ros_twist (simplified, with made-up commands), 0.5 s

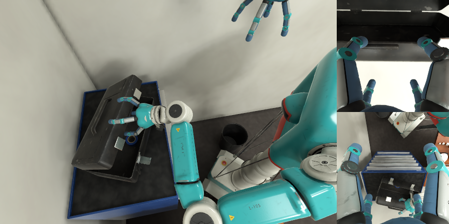R 355 13 715, 0 0 -100, 0 100 0, 126, tips 0 -73 123, 72 0 123, 0 72 123, -72 0 123. L 611 402 489, 85 40 -34, -52 53 -67, 108, tips 0 61 123, 62 0 123, 0 -61 123, -61 0 123. Camera 285 553 997, 34 -43 -84, -82 -58 -4

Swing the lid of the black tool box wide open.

right_twist: {linear: {x: 0.000, y: 0.000, z: 0.000}, angular: {x: 0.00, y: 0.00, z: 0.00}}
right_gripper: {position: 0.126}
right_thumb: {thumb_x: 0.000, thumb_y: 0.000, thumb_z: 0.000}
right_index: {index_x: 0.000, index_y: 0.000, index_z: 0.000}
right_middle: {middle_x: 0.000, middle_y: 0.000, middle_z: 0.000}
right_ring: {ring_x: 0.000, ring_y: 0.000, ring_z: 0.000}
left_twist: {linear: {x: 0.133, y: 0.065, z: 0.097}, angular: {x: -0.08, y: 0.15, z: 0.00}}
left_gripper: {position: 0.108}
left_thumb: {thumb_x: 0.000, thumb_y: 0.000, thumb_z: 0.000}
left_index: {index_x: -0.002, index_y: 0.000, index_z: 0.000}
left_middle: {middle_x: 0.000, middle_y: 0.000, middle_z: 0.000}
left_ring: {ring_x: 0.000, ring_y: 0.000, ring_z: 0.000}
